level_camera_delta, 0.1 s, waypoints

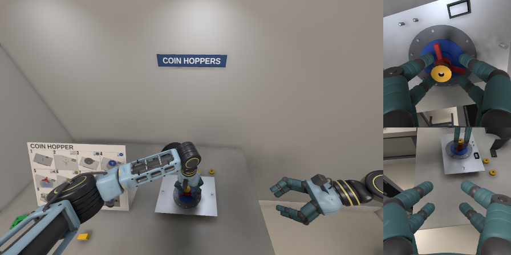R 273 438 179, -78 62 12, 15 0 99, 38, tips 19 -27 131, 19 27 131, -19 27 131, -19 -27 131. L -11 567 284, 0 100 0, 95 0 -31, 34, tips 19 24 131, 19 -26 131, -19 -24 131, -19 24 131. Base. Camera 665, 0 63 78, 100 0 0

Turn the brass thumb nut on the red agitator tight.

R499500500500501499500t500500500i500500500m500501500r500500500 L462500466504501500497t500500500i500504500m500501500r500500500 B500500499
